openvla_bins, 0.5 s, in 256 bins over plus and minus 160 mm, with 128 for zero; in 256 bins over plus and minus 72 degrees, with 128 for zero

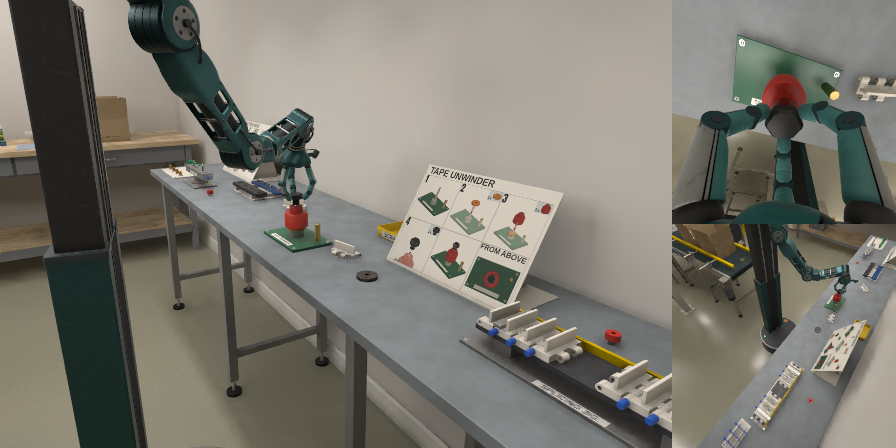R -127 -93 1536, 0 96 29, 31 28 -91, 39, tips 0 -28 152, 24 14 152, -24 14 152. Base. Camera 517, 0 -95 -30

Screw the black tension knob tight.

128 127 129 128 175 143 42 128 128 128 128 128 128 128 128 128 128 128 128
